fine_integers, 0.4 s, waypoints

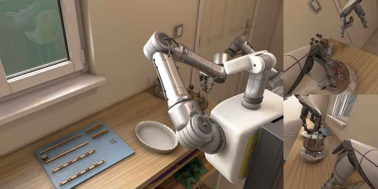R 559 -367 1025, -24 28 -93, 35 92 19, 73, tips 9 -10 133, 16 112 134, 7 47 80, -11 43 71. L 453 -177 1055, -3 0 -100, -99 14 3, 20, tips 15 -30 134, 26 -66 136, 7 -67 135, -11 -46 61. Base. Camera -424 741 1799, 73 -42 -54, -51 -86 -1
55947,-36724,102515,-4634,-27895,-3462,7297,877,-999,13291,1598,11173,13420,713,4661,7962,-1061,4327,7095,45328,-17735,105509,20443,-23588,-312,2045,1518,-3009,13430,2630,-6641,13573,686,-6708,13500,-1067,-4608,6057,0,0,0

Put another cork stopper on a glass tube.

55957,-36701,102516,-4637,-27899,-3453,7305,832,-996,13285,1603,11191,13415,709,4610,7948,-1064,4326,7105,45355,-17559,105106,20228,-23366,335,546,1623,-5443,12630,2325,-5080,12994,597,-5759,13119,-1063,-4533,6100,-10,-4,-2
